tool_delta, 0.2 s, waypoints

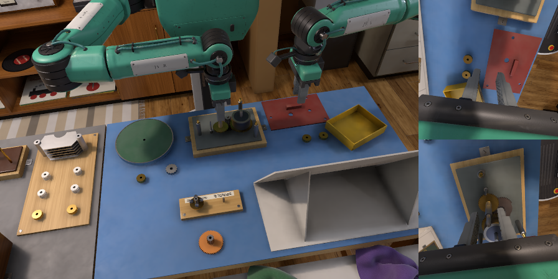R -19 673 683, -1 100 0, -13 0 99, 32. L 204 647 706, 0 100 0, -14 0 99, 28. Base. Camera 784, -5 76 65, 100 7 0

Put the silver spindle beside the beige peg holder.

R500501507500499499500 L500500500
